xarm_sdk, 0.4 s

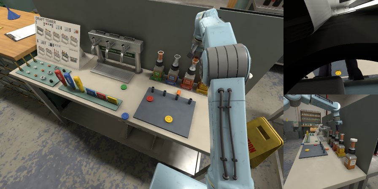R 701 213 1045, 20 0 -98, 0 -100 0, 22. Base. Camera 11 216 1472, 59 26 -77, 41 -91 0
arm.set_servo_cartesian([701.0, 212.9, 1045.4, 180.0, -11.3, 0.0])
arm.set_gripper_position(264)
base.move(0.0, 0.0, 0.0)

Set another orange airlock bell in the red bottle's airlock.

arm.set_servo_cartesian([700.5, 213.4, 1036.9, 180.0, -11.4, 0.0])
arm.set_gripper_position(231)
